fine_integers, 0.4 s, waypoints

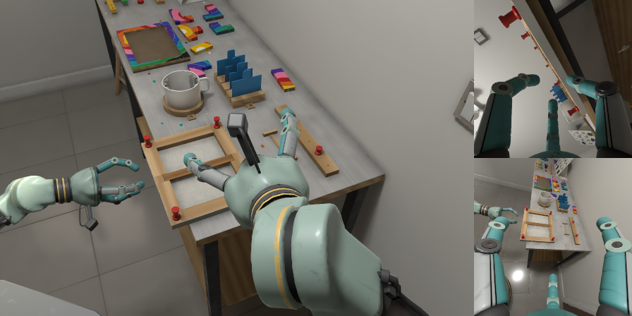R 405 -254 395, 79 39 -48, 36 -92 -16, 142, tips 0 -82 147, 71 41 147, -71 41 147. L 587 84 40, 62 -75 -23, -14 18 -97, 50, tips 0 33 147, 28 -16 146, -28 -16 147. Base. Camera 46 -343 790, 67 20 -72, 29 -96 1
40531,-25426,39540,-24288,-3329,-13855,14210,0,-8182,14668,7069,4080,14674,-7069,4080,14674,58684,8426,4037,-7295,20561,-16173,4950,0,3297,14661,2817,-1645,14646,-2826,-1640,14658,0,0,0

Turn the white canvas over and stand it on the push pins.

40525,-25409,39547,-24297,-3338,-13854,14210,0,-8180,14669,7068,4079,14675,-7068,4079,14675,61338,6583,1684,-7314,20287,-16442,4910,0,3262,14659,2830,-1644,14640,-2837,-1637,14652,-1,-10,1
